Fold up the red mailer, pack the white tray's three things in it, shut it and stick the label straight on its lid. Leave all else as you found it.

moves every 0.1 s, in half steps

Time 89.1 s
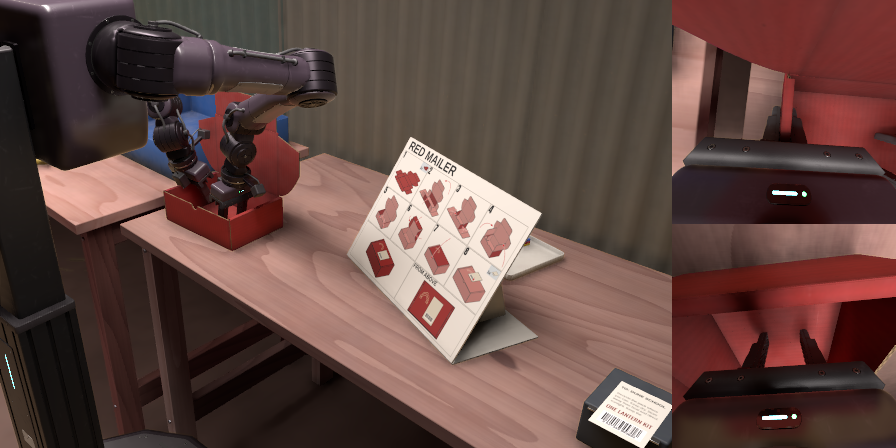C527 R439681604484598514434500425044e491575545 L419679639527591533576501435010e343575648

hold
hold
hold
L501498497500500500500
hold
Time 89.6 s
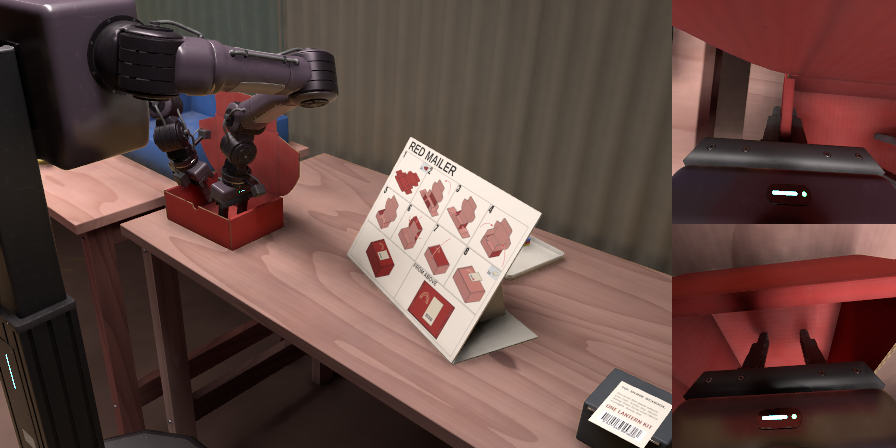C527 R440681604484598514434500425044e491574545 L419679639527591532575501434010e342575648

hold
hold
L499498498502500499509
hold
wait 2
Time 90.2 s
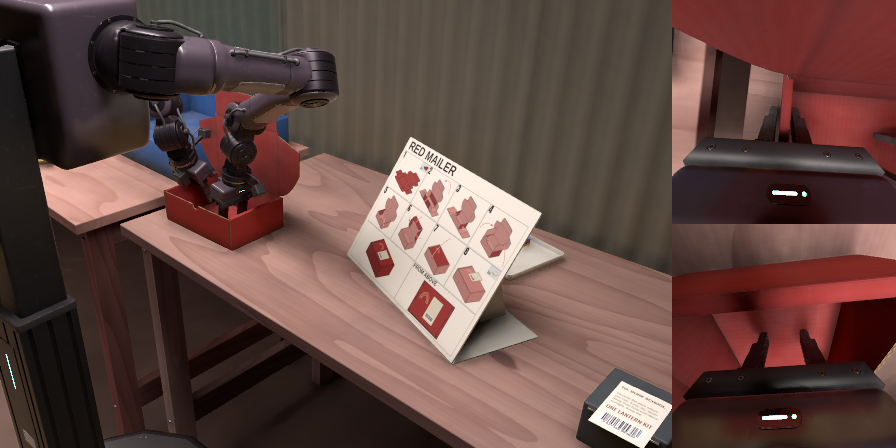C527 R440681604484598514434500425044e491574545 L419678639528590532575500434018e342575648

L499502498
hold
R499520492 L499498498498500501500
R499522492 L499486498
R499524492 L497468497498502501500
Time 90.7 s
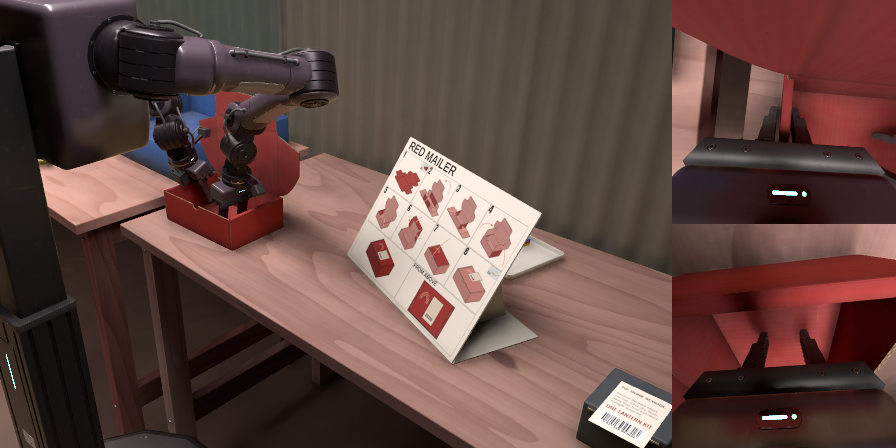C527 R440681604484598514434500425044e491574545 L419677639528591532575500434018e342574648

L489444494493510505500
L483428490489516509500
L480434494485524511500e469456503
L479448498485530511500e468458501
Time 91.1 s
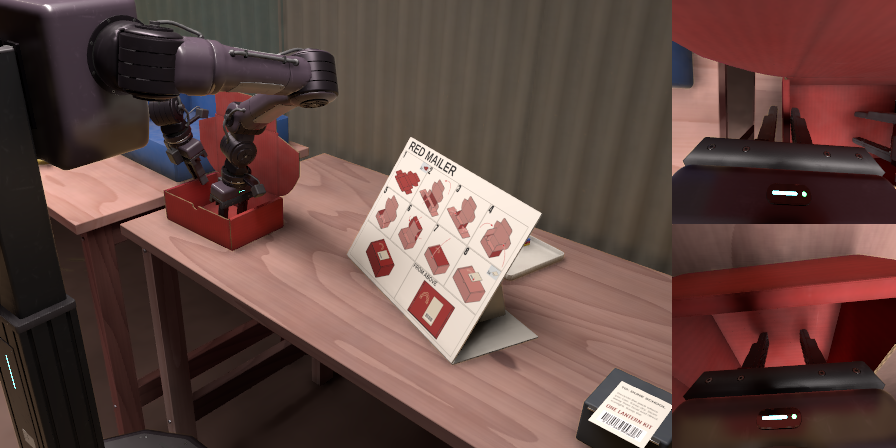C527 R439681604484598514434500425044e491575545 L416664637526594521567498426019e335567648

L480460509491534508500
L478466520493536505500
L480476520495536502500
L486484522496536502500
